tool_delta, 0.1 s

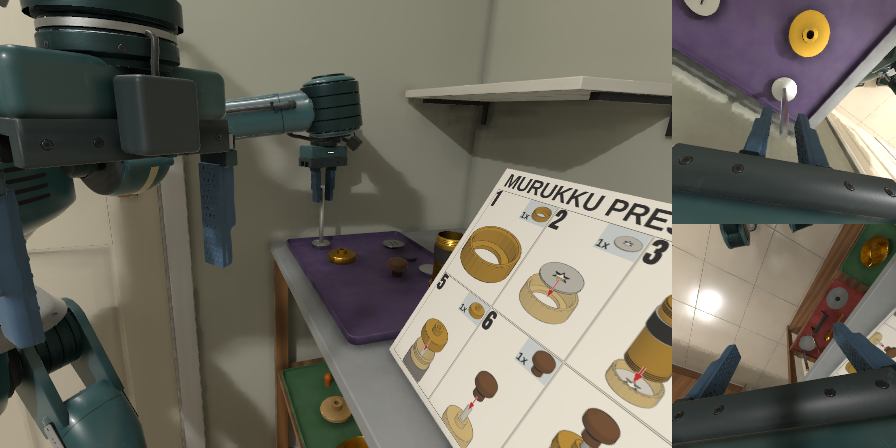R -116 100 213, 0 100 0, 53 0 85, 110. L -25 195 894, 0 100 0, -75 0 -66, 28. Camera 330, 1 28 96, 100 -3 0

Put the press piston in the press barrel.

R500500500 L500500500500500500472
